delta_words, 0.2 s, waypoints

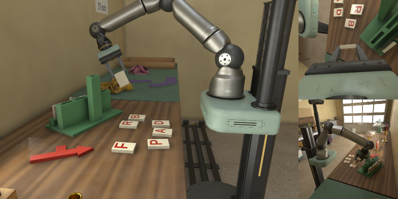R -144 187 1035, 45 85 -27, -89 41 -22, 49. Base. Camera 374, 0 30 96, 100 0 0

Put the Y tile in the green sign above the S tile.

R left 30 up 11 near 17 tipnear 11 ccw 20 tipleft 6 close 10 B500500500
